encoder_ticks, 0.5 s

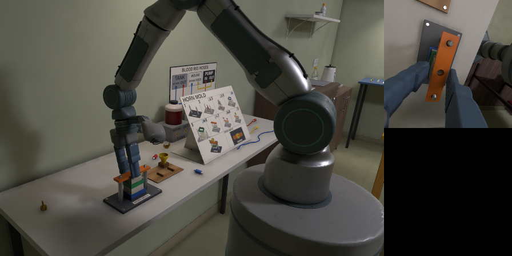R joints -25 41 106 4 46 -81, 459 210 97, -24 -5 -97, -94 -22 24, 36. Torso joints 251. Base. Camera -284 595 542, 73 -60 -33, -62 -78 5
1764,2518,3258,2094,2570,1121,36,251,0,0,2048

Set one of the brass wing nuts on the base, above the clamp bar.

1771,2489,3260,2082,2593,1125,36,251,0,0,2048
